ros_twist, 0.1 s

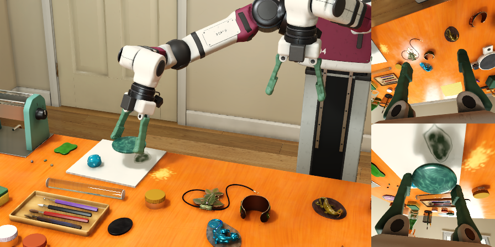R 502 -481 75, 32 -20 -93, 53 85 0, 87. L 523 -59 278, 0 0 -100, 0 100 0, 100. Camera 1773 87 780, -86 -28 -43, -31 95 1

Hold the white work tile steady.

right_twist: {linear: {x: -0.029, y: -0.024, z: -0.096}, angular: {x: 0.00, y: -0.01, z: -0.08}}
right_gripper: {position: 0.078}
left_twist: {linear: {x: 0.000, y: 0.000, z: 0.000}, angular: {x: 0.00, y: 0.00, z: 0.00}}
left_gripper: {position: 0.100}
